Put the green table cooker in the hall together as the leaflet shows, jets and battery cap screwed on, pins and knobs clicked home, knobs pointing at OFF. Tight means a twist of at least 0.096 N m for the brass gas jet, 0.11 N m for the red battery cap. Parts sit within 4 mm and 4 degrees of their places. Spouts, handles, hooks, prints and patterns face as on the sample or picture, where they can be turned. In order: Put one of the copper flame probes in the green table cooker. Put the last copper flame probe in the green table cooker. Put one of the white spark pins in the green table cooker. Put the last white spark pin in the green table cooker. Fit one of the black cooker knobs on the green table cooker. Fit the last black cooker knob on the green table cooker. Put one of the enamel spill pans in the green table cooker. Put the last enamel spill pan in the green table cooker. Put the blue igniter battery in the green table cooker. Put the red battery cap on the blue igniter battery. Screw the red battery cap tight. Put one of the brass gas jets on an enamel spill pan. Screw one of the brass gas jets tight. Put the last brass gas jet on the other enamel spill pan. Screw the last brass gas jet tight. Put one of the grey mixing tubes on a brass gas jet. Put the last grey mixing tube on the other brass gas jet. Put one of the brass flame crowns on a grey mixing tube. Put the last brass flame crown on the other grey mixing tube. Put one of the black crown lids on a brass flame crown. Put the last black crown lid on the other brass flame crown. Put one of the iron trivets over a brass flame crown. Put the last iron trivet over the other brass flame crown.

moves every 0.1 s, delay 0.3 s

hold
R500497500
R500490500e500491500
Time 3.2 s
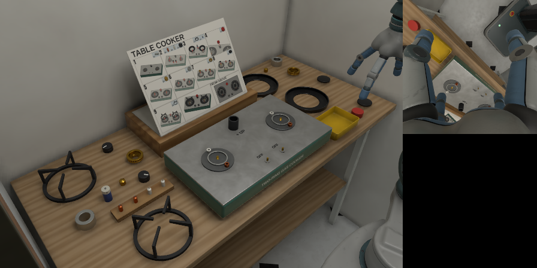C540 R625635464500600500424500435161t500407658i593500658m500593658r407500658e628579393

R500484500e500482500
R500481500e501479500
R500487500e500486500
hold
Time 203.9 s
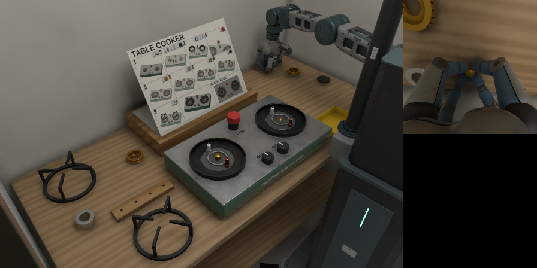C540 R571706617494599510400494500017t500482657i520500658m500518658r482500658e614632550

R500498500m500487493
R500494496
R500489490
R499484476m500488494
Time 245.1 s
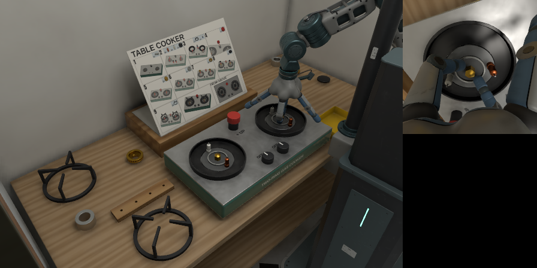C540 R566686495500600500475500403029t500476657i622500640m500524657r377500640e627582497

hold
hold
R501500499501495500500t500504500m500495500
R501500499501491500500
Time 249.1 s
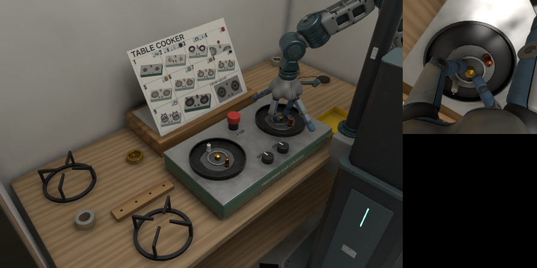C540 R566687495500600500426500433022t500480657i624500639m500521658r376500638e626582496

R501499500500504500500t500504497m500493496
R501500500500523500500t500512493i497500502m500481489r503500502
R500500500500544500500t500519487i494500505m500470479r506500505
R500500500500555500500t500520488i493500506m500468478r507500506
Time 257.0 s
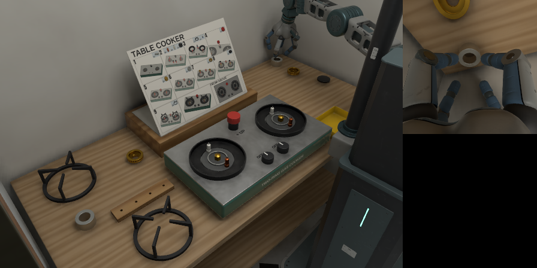C540 R587691633490597522409482538064t500459658i541500658m500542658r459500658e625626554

R500523500
R499518500
R500511499
hold
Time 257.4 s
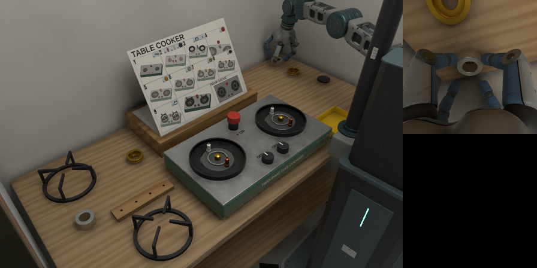C540 R587699633490597522409482538064t500459658i541500658m500542658r459500658e625629555

hold
hold
R500499500
Rt500505500i495500500m500489500r506500500
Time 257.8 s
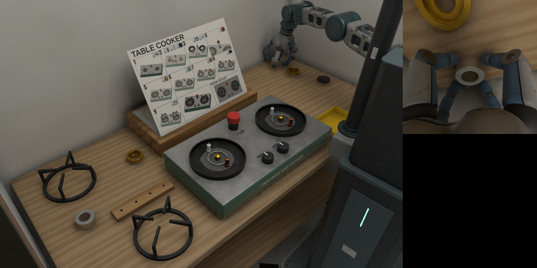C540 R587705633490597522409482538064t500459658i541500658m500542658r459500658e625632555

hold
Rt500505500i494500500m500495500r506500500
Rt500505500i494500500r506500500
Rt500501500i495500500r505500500
Rt500504498i495500498m500491497r506500498
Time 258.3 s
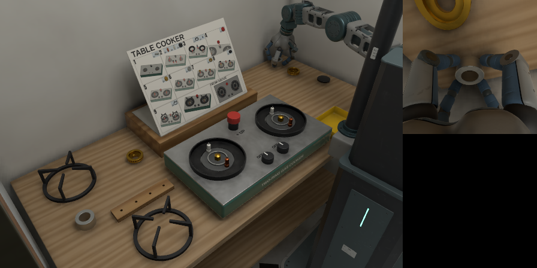C540 R587705633490597522409482538052t500463658i537500658m500534658r463500658e625632555

Rt500507497i489500496m500484495r511500496
Rt500510496i485500493m500481493r516500493
R500499500i485500494
R500498500m500483494
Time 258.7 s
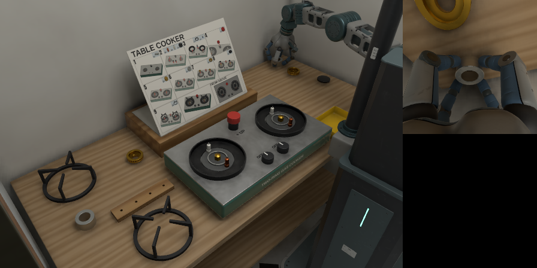C540 R587705633490597522409482538050t500465657i534500658m500534657r466500658e625632555

R500492500
R500481500
R500467498500498500500
R500453495500496500500
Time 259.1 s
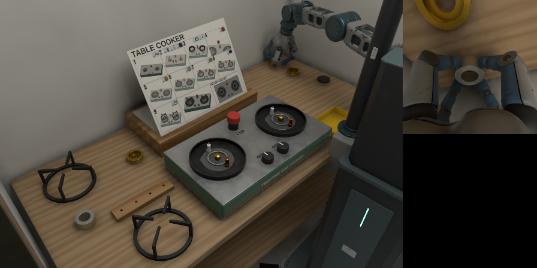C540 R587705633490597522409482538048t500465657i534500657m500533657r467500657e625632555

R499445488500495500500
R498443478499494500500e511458488
R496449467499493500500e515454480
R495459456499492500500e517452474
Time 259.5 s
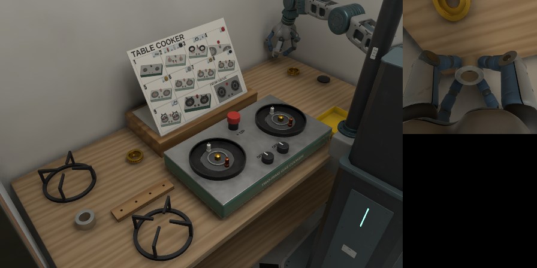C540 R586690632489597522408482535048t500465657i534500657m500533657r467500657e626624554

R493470447499492499500e517454466
R492481441499493499500e517461464
R491491438499493500500
R492497437499493500500
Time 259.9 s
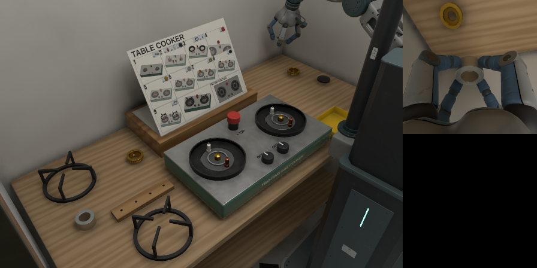C540 R584670618487597520405482526048t500465657i534500657m500533657r467500657e632605546

R492499437499493500500
R491500437499493500500
R492500437499493500500i486501495r514501495
R492500437499494499500i486501495r514501495
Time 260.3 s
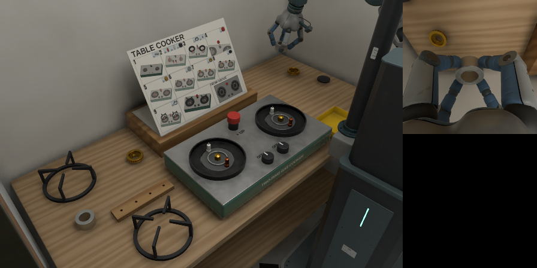C540 R581667592486597519403482516048t500465657i534500657m500533657r467500657e639590531

R491500438499494499500i486501495r514501495
R491500438499493500500i486501495r514501495
R492500438499493500500i486501495r514501495
R492499438499493500500i486501495r515501495
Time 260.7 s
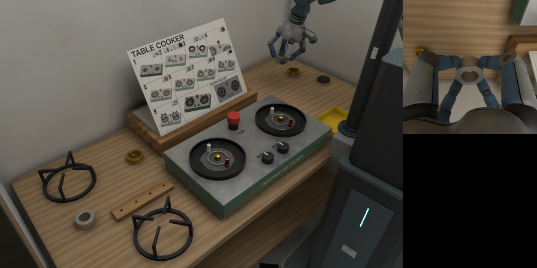C540 R577667566484597518402483507048t500465657i534500657m500533657r467500657e644582517

R491500438500493500500i486501495r515501495
R491500438500494500500i485502495r515502495
R491500438499494500500i486502495r515502495
R491499438499493500500i486502494r515502494
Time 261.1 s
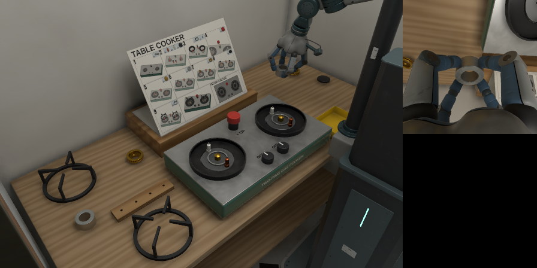C540 R573667540482597516402482497048t500465657i534500657m500533657r467500657e647578507

R492500439500493500500i485502494r515502494
R492500441500494500500i485502494r515502494
R493500450500495500500i486502495r515502495
R495500464499496500500i486502495m501483494r515502495
